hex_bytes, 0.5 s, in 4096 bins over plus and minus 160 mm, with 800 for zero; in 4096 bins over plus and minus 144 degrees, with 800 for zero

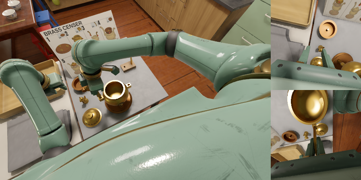R -183 440 208, -23 96 -12, 47 0 -88, 8. L -366 470 231, -12 97 23, 89 0 45, 38. Base. Camera 656, 0 90 44, 100 0 0

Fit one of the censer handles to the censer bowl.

8428048E6801800803FFF800800800800800800A82800800800
